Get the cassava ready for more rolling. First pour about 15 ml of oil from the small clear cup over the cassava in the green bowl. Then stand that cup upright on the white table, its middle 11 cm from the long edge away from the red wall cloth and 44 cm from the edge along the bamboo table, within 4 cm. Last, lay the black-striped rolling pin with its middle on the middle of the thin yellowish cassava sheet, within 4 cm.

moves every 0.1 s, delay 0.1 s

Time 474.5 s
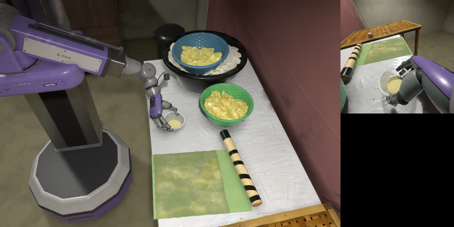C549 R500720429569570484465513407064t514508623i521589622m504585623r488580620l473582606e450671461

Rt503519497i499484500m500497500
Rt501507500i500495501m500499500
Rt500499500i500501500m500501500
Rr500501500l500501500
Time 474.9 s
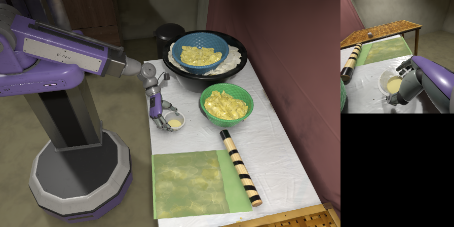C549 R500720429569570484465513407065t515507623i521589622m504585623r488580620l473582606e450671461

Ri500499500m500501500r500502500l500502500
Rt500500499i500499500m500501500
Rt500498499i500501500m500503500r500504500l500503499
Rt500495499i500503500m500506500r500509500l500507498
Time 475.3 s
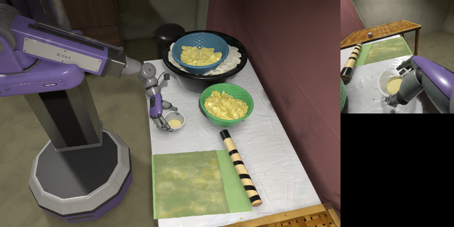C549 R500720429569570484465513407070t514504623i521593622m504587623r488581620l473583606e450671461

Rt500493499i500505499m500509500r500513500l500510496
Rt501491499i500507498m500510500r500515500l500510496
Rt501492500i500507498m500511500l499510496
Rt501493500i500505498m500509499r500508500l499508496
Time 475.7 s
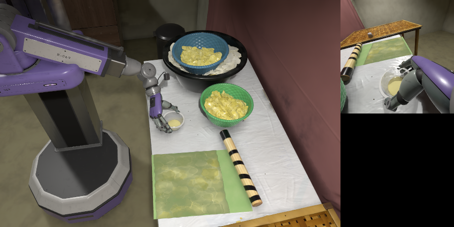C549 R500720429569570484465513407084t514497622i521598621m504595623r488594620l473593603e450671461

Rt500497500
Rm500502500r500503500
R499497499501500501500r499504500
R497486500502498504500r499505499
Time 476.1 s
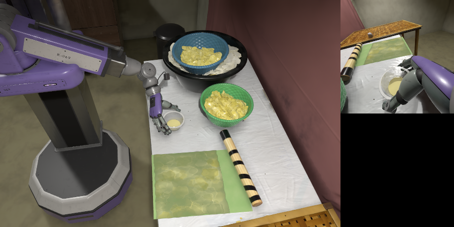C549 R500719429569570484465513407093t515491622i521603619m504604623r488601620l472601599e450671461

R494474501503496508500r499503499
R493463501503495511500r500500499
R495461501504495511500r500499500
R497473500503496507500
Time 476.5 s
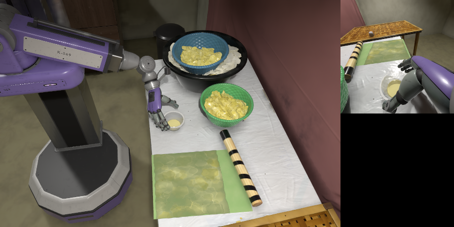C549 R498711430562578489468513406093t515491621i521603619m504604623r487605619l472601599e450661460

hold
R499498499
hold
hold
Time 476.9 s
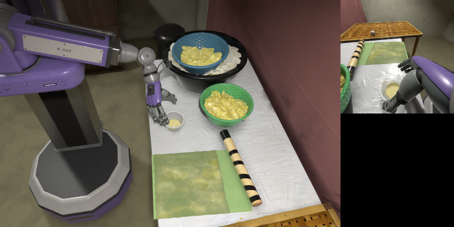C549 R497704430557582493470513406093t515491621i521603619m504604623r487605619l472601599e450653458

hold
hold
hold
hold
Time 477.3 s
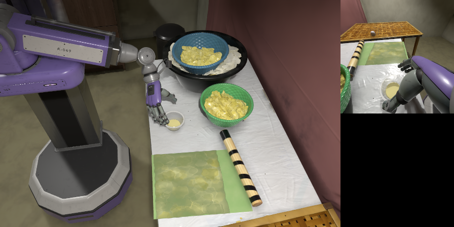C549 R497704430558581493470513406093t515491621i521603619m504604623r487605619l472601599e450653458

hold
hold
hold
hold
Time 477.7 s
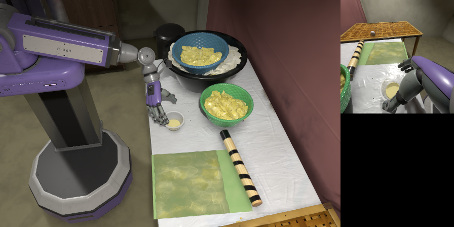C549 R497704430558581493470513406093t515491621i521603619m504604623r487605619l472601599e450653458

hold
hold
hold
hold
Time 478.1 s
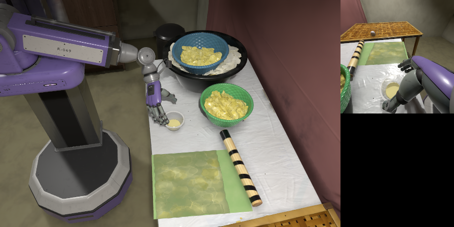C549 R497704430558581493470513406093t515491621i521603619m504604623r487605619l472601599e450653458

hold
hold
hold
hold
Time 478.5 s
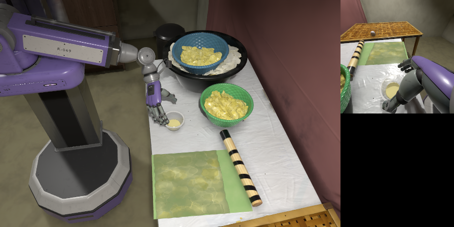C549 R497704430558581493470513406093t515491621i521603619m504604623r487605619l472601599e450653458

hold
hold
hold
hold
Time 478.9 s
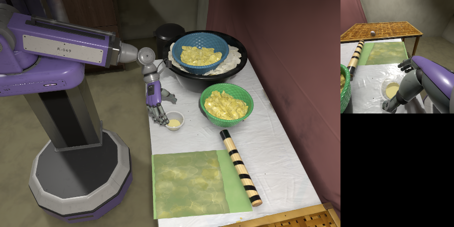C549 R497704430558581493470513406093t515491621i521603619m504604623r487605619l472601599e450653458

hold
hold
hold
hold
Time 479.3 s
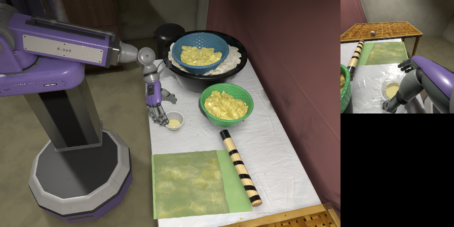C549 R497704430558581493470513406093t515491621i521603619m504604623r487605619l472601599e450653458

hold
hold
hold
hold
